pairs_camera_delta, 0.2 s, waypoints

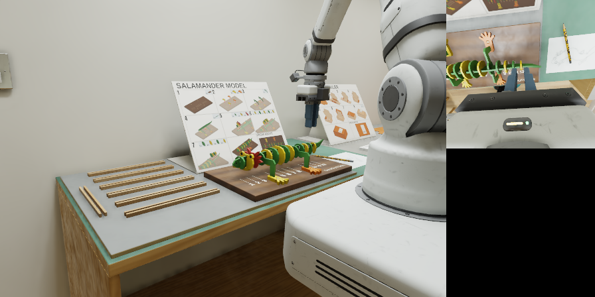R 284 -81 948, -2 97 24, 80 -13 59, 14. Base. Camera 293, 2 -97 -24

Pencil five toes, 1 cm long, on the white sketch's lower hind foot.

position x=+0 y=+0 z=+0 rotation rx=-0.2 ry=+0.0 rz=+0.0 | base forward=-4 left=-1 turn_left=+0.7
